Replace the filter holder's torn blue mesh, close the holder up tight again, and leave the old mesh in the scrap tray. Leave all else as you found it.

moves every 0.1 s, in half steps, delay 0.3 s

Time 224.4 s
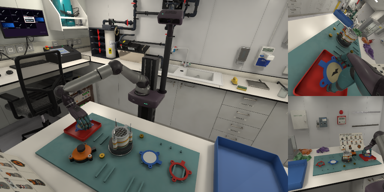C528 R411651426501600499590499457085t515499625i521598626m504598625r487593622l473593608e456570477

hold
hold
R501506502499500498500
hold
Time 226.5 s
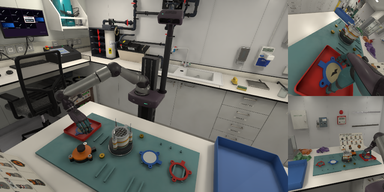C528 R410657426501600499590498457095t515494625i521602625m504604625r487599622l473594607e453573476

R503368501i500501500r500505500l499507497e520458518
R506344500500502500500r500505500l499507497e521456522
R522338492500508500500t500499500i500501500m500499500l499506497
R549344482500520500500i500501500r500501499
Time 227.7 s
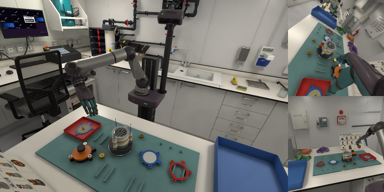C528 R434612415500600499570499428096t515489623i521604625m504605626r487605621l472601604e479547487

R660482431500570500500t500499500e604478544
R660482431498570501500e605490529
R659482429498570501500
R659482429498570501500
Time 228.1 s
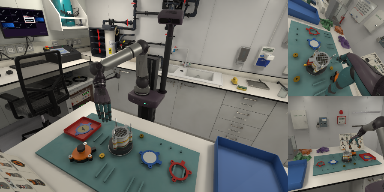C528 R460610403500600500536500407096t515489623i521604625m504605626r487606621l473601604e498538496

R659486429498570501500i500502499m500501499
R661492429498570501500e647564464
R651520435498566501500
R631562444498558501500
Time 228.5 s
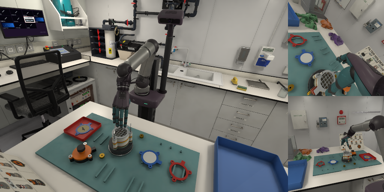C528 R485607391500600500497500400096t515488623i521604625m504605626r487606621l472604602e516538499

R597608461500542500500
R556642479500526500500
R525658493
R508658499
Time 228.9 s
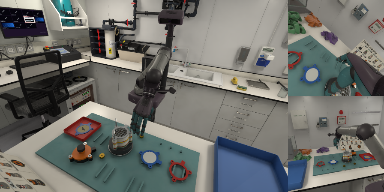C528 R510610379499600500460500408096t515488623i521602626m504606625r487606621l472604602e538549492

R501636504e529550468
R500602504
R500564504
hold
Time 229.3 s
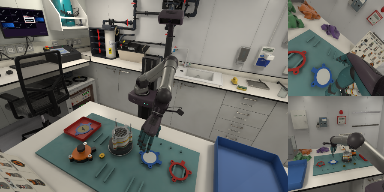C528 R517634376499600501450500413096t515488623i521601626m504606625r487606621l472604602e548560485

hold
hold
hold
hold
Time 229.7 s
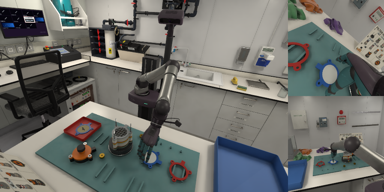C528 R518648376499600501450500413096t515488623i521601626m504606625r487606621l472604602e551565482

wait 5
R497498503
hold
hold
R497516503497502499500
R495534504497504499500
R495548504
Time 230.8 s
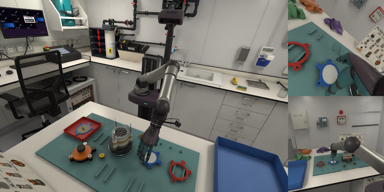C528 R517648376499600501450500413096t515488623i521601626m504606625r487606621l472604602e551565482

R497548503498502501500t500507501i500498500m500493500r500493500l500496502
R499534503t500505501i500499500m500498500l500495503
Rt501514503i500496501m500495501r500493500l500495503
Rt501523504i500493501m500495501
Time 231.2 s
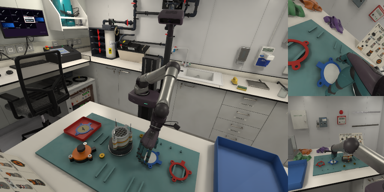C528 R517654376500600500449500414096t515488623i521601626m504606625r487606621l472604602e551567481

Rt501531504i500488502m500491501
Ri500487502
Ri499485502r500499500
Rm500496500l501499500
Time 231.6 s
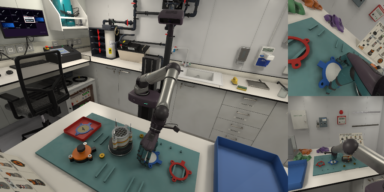C528 R517657376499600499449499414088t515496625i521598627m504600626r487598621l472598606e552569479

Ri499485502
hold
R497500503
R497488503
R497472503
R497456503
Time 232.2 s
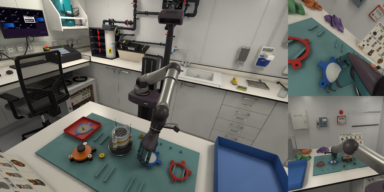C528 R517657376499600499449499414086t514497625i521598627m504598626r487597621l473597606e552569479

R499448503
R501460504
R501476502
hold
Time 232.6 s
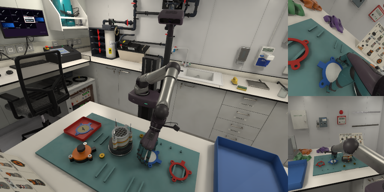C528 R517654376499600499449499414086t514497625i521597627m504598626r487597621l473597606e551567480

hold
hold
R499484503t503526502i499485502
R499464503
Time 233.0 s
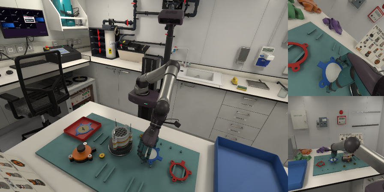C528 R517649376499600499449499414086t514497625i521597627m504598626r487597621l473597606e551566482

R499428503
R500396504
R496366506500496500500e480458531
R488350507500488500500
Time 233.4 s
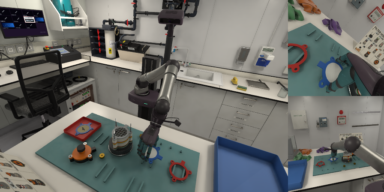C528 R517646376499600499449499414086t515497625i521597627m504598626r487597621l473597606e551565482

R463358516499464498500
R438376523499438498500
R418410531499416496500
R409440536499404496500e339426522
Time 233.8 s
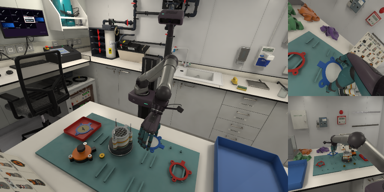C528 R516625376499600499452499412086t515497625i521597627m504598626r487597621l473597606e547558487

R407468537499398496500
R407484537497394497500
R406494535497392497500
R405498536498392494500
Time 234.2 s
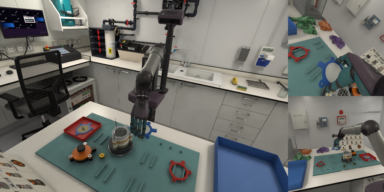C528 R503611381502600500496500400086t515497625i521597627m504598626r487597621l473597606e525543493

R403500537498394494500t501525502i499484502
R405502536500398494500e402556428
R418504533500412496500
R437504526502432495500
